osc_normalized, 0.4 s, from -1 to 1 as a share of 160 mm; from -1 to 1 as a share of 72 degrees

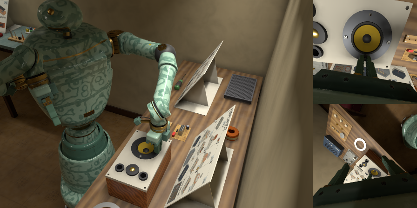R 400 -226 368, 42 2 -91, -89 19 -40, 96. L 584 80 145, 0 -1 -100, -35 94 -1, 8. Base. Camera 1134 -411 963, -59 52 -62, 66 76 0

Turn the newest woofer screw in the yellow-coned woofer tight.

[0.000, 0.000, 0.000, 0.000, 0.000, 0.000, -0.75, 0.000, -0.004, 0.000, 0.003, 0.000, -0.178, 0.59, 0.000, 0.000, 0.000]
